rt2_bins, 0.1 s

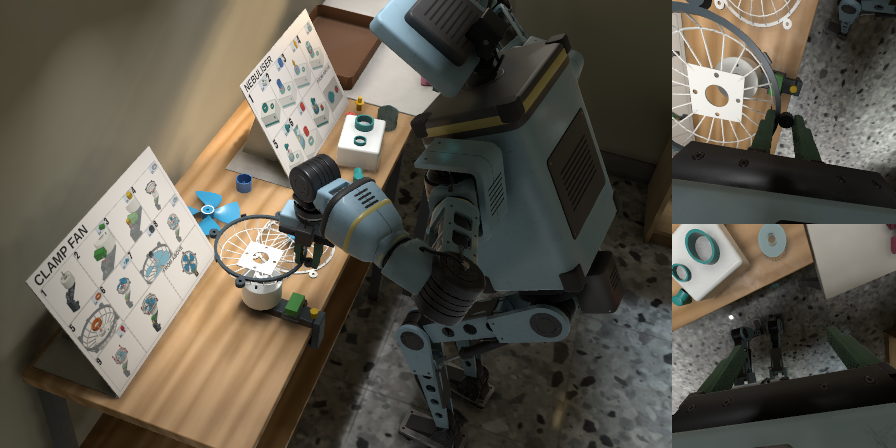R 292 -221 226, 0 0 -100, 0 -100 0, 110. L 261 505 191, 1 0 -100, -98 -20 -1, 24. Base. Camera -255 1462 1303, 32 -66 -68, -86 -50 8

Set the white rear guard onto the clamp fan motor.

0 128 128 128 128 128 128 0 128 127 128 128 128 128 255 128 128 128
